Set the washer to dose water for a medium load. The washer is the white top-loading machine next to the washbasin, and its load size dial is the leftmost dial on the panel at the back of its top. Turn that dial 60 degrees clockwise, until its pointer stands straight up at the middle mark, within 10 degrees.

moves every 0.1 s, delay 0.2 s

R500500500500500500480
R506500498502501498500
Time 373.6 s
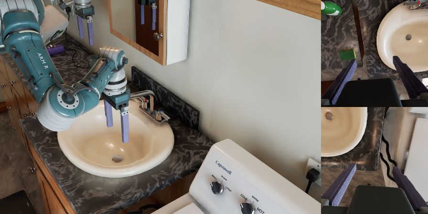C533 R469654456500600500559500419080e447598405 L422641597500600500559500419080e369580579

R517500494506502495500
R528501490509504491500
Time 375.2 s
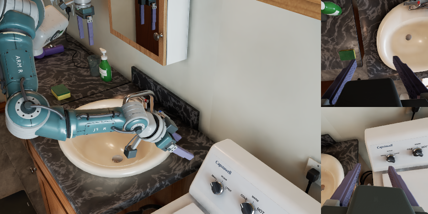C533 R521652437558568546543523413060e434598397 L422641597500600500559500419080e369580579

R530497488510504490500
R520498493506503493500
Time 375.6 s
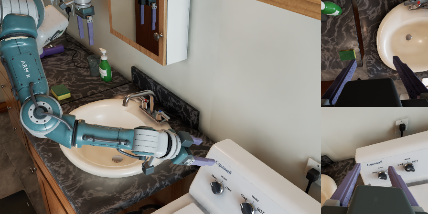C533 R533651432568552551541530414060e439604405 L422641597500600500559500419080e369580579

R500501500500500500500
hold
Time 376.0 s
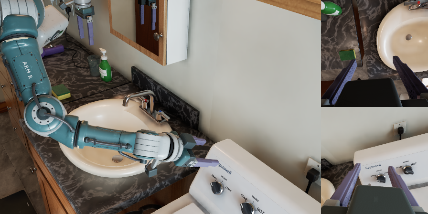C533 R533651432569552551541529414060e439604405 L422641597500600500559500419080e369580579

R500504500e499505501 L500504500e500504500
R500510500e499512501 L500511500e500511500
R500518500e499519500 L500519500e500519500
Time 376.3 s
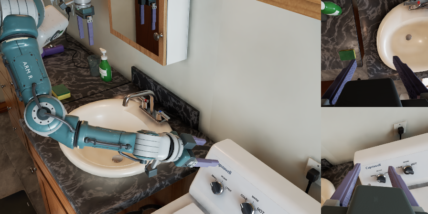C533 R533651432569552551541529414060e439605406 L422641597500600500559500419080e369580579

R500524500e500523501 L500524500e500524500
R500530500e501526503 L500529500e500526499
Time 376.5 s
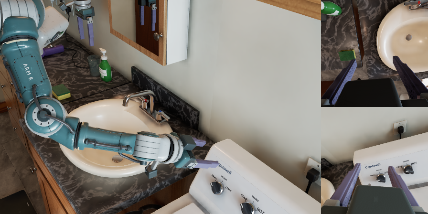C533 R533654432569552551541529414060e439608406 L422644597500600500559500419080e369583579

R500530500e501526504 L500529500e500526499
R500527500e501525502 L500527500e500524500
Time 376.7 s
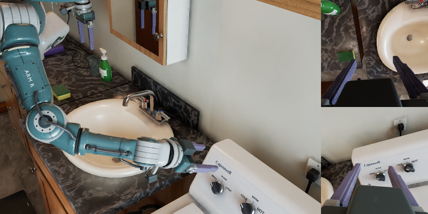C533 R533659432569552551541529414060e439613406 L422649597500600500559500419080e369589578

R500523500e500523500 L500523500e500523500
R500522500e500523499 L500522500e500523500
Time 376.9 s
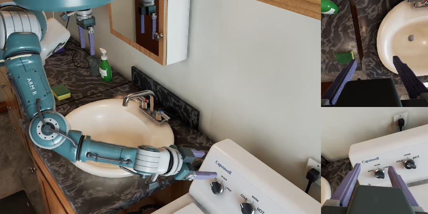C533 R533665432569552551541529414060e439618407 L422654597500600500559500419080e369593578

R500521500e499522499 L500521500e500523500
R500522500e500523500 L500523500e500523500
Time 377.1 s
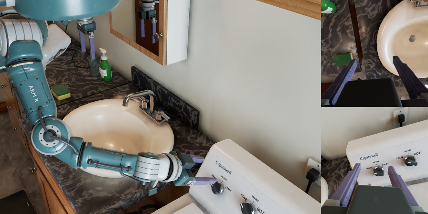C533 R533669432569552551541530414060e439622407 L422659597500600500559500419080e369598578

R500523500e500523500 L500523500e500523500
R500523500e500523500 L500523500e500523500
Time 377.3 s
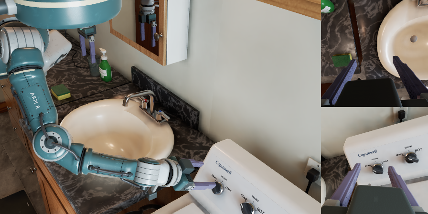C533 R533673432569552551541529414060e439627407 L422663597500600500559500419080e369602578

R500522500e500522499 L500521500e500522500
R500519500e499521498 L500519500e500521501
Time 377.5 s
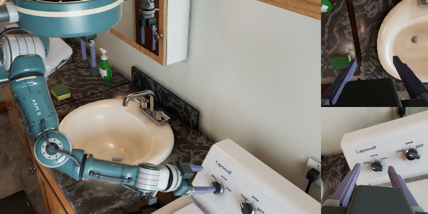C533 R533678432569552551541529414060e439631407 L422668597500600500559500419080e369607578

R500514500e498518495 L500514500e500518501
hold
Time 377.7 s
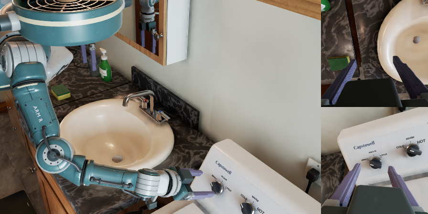C533 R533682432569552551541529414060e439635407 L422672597500600500559500419080e369611578

hold
hold
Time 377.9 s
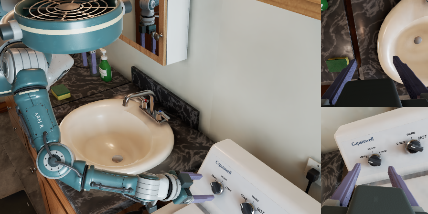C533 R533685432569552551541529414060e439638405 L422675597500600500559500419080e369614579

hold
hold
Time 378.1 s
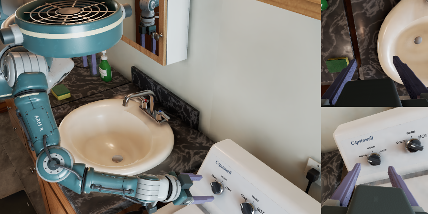C533 R533684432569552551541529414060e439638405 L422674597500600500559500419080e369613579

hold
R509508507
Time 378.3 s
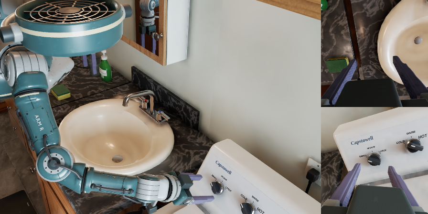C533 R533685432569552551541529414060e439638405 L422674597500600500559500419080e369613579

R518515513
R522518517
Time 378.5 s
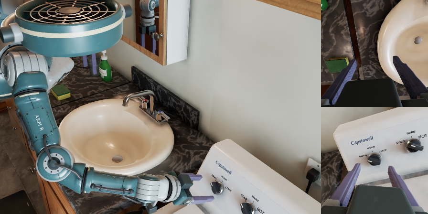C533 R534685432569552551541529414060e440638406 L422675597500600500559500419080e369614579

R520516514500500499494
R516513511
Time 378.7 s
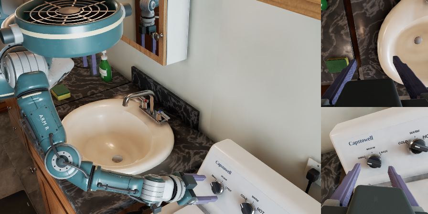C533 R539689436569551551541530414060e445639412 L422674597500600500559500419080e369614579

R512510509
R506505505
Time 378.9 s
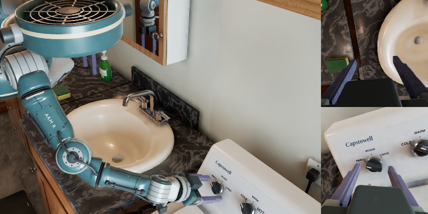C533 R542691439569551551542530414060e450639417 L422674597500600500559500419080e369614579

R502502502
hold
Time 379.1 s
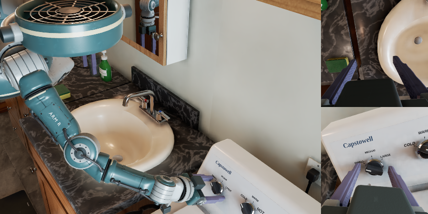C533 R544693440569551551542529414054e453638419 L422674597500600500559500419080e369614579

R500501500500500501460
R500500500500500500460
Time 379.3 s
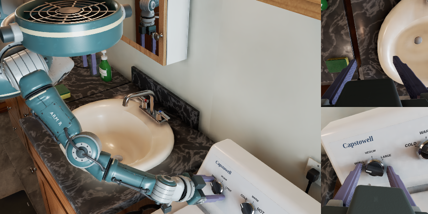C533 R544693440569551551542529414054e453638419 L422674597500600500559500419080e369614579

R500500500500500500460
R500500500500500500490
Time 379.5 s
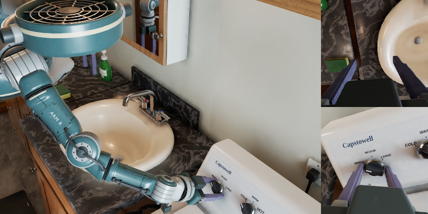C533 R544693440569551551541530414041e453638419 L422674597500600500559500419080e369614579

R500500500501501501490
R500500500505504504490
R500500500511508508500
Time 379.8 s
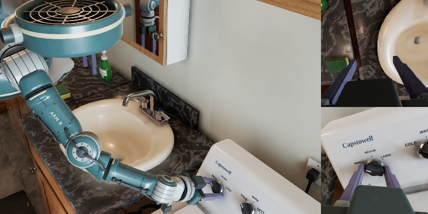C533 R544693440569551551541530414041e453638419 L422674597500600500559500419080e369614579

R500500500518514513500
R500500500524518517500
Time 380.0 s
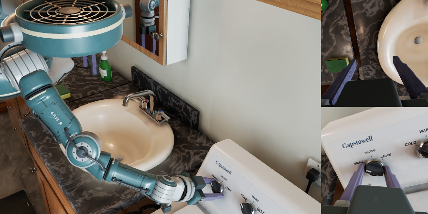C533 R543693440569551551538534414041e453638419 L422674597500600500559500419080e369614579

R500500499526520519500
R501500499527520519500
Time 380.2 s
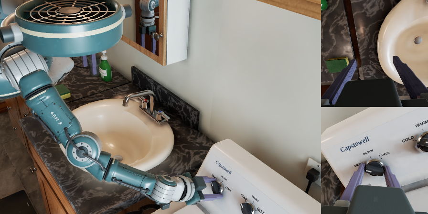C533 R543693440569551551526548416041e453638419 L422674597500600500559500419080e369614579

R501500499527520519500
R501500499526520519500
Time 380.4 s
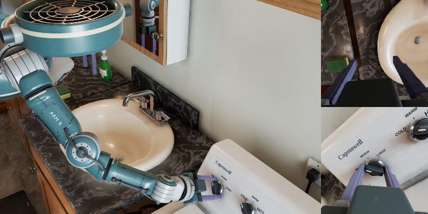C533 R543693440569551551508564424041e453638419 L422674597500600500559500419080e369614579

R501500499523517517500
R501500498518513513500
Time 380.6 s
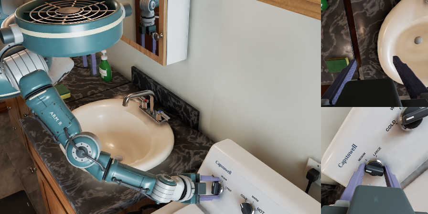C533 R543693440569551551490577437041e452638419 L422674597500600500559500419080e369614579

R501501498510508507500
hold
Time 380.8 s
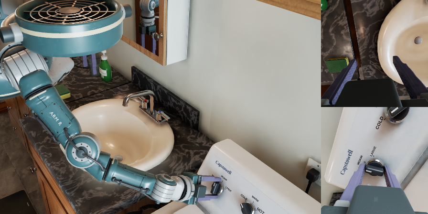C533 R543693440569551551475583450041e453638419 L422675597500600500559500419080e369614579

hold
R500501498500501500500
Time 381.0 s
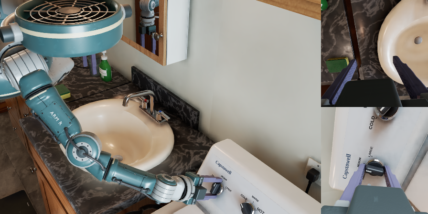C533 R543693440569551551469585456041e453638419 L422674597500600500559500419080e369614579

hold
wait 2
R500500500500500500500
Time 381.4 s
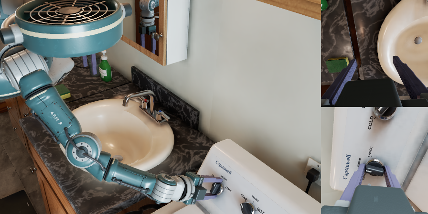C533 R543693440569551551469585457041e453638419 L422674597500600500559500419080e369614579

hold
hold
hold
R500500500500500500511
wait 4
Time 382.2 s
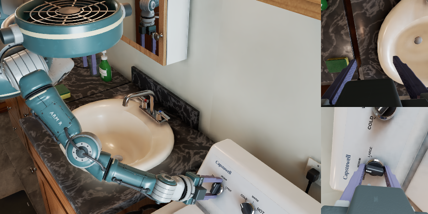C533 R543693440569551551469585457041e453638419 L422674597500600500559500419080e369614579

hold
R497498497499500500528
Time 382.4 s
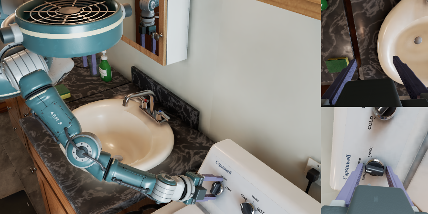C533 R543693440569551551469585457052e453638419 L422674597500600500559500419080e369614579

R490493491
R481487483
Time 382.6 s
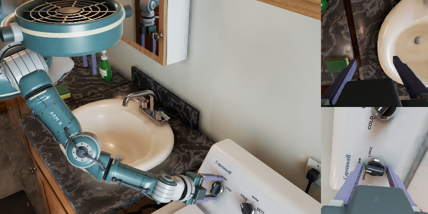C533 R543693440569551551469585457056e452638418 L422674597500600500559500419080e369614579

R471479477
R466475477
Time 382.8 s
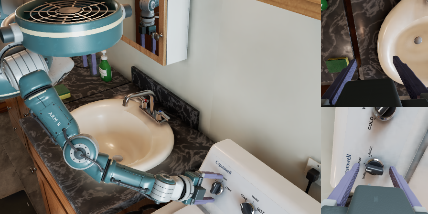C533 R541691438569552551469584456074e447639414 L422674597500600500559500419080e369614579

R467475478
R475481483
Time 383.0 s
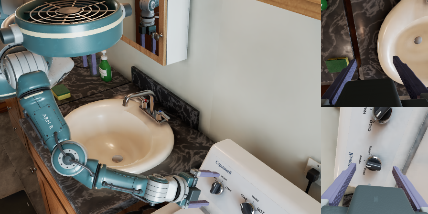C533 R535687433569552550469584456080e439638406 L422674597500600500559500419080e369614579

R487490491
hold
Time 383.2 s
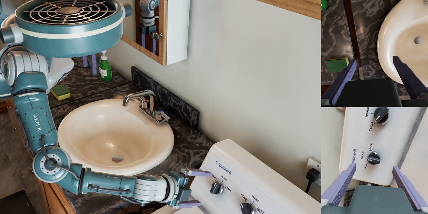C533 R529682429569552550469584456080e433636401 L422675597500600500559500419080e369614579

hold
hold
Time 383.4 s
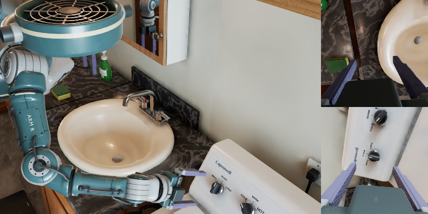C533 R527681428569552551469584456080e432636400 L422675597500600500559500419080e369614579

hold
hold
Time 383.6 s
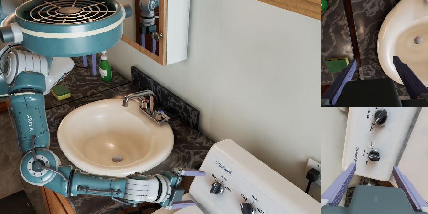C533 R527681428569552551469584456080e432636400 L422674597500600500559500419080e369614579

hold
hold
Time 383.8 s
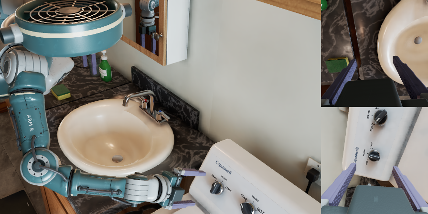C533 R527681428569552551469584456080e432636400 L422675597500600500559500419080e369614579

hold
hold
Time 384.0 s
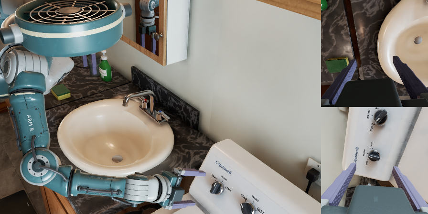C533 R527681428569552551469584456080e432636400 L422675597500600500559500419080e369614579

hold
hold
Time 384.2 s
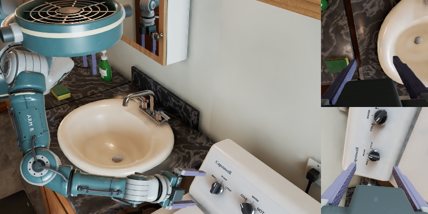C533 R527681428569552551469584456080e432636400 L422675597500600500559500419080e369614579

done
